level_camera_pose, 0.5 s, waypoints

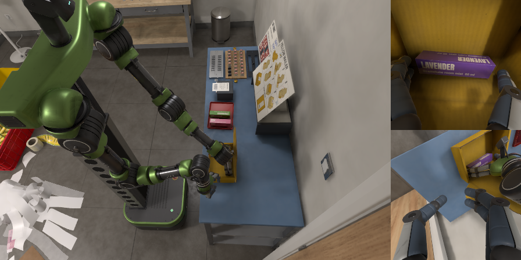R -9 1134 424, 33 90 30, 30 -40 87, 33, tips 0 -26 145, 12 24 146, -12 24 146. L 80 1319 629, 15 99 -1, 5 0 100, 126, tips 0 87 138, 12 -86 139, -12 -86 139. Base. Camera 2155, -7 83 55, 100 9 0
R498784356533590530530460587033t500500500i500500500m500500500 L520830407515599499505500600126t500500500i500500500m500500500 B500500500

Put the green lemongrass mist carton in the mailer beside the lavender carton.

Ri500499500 L519810410t500499500i500499500
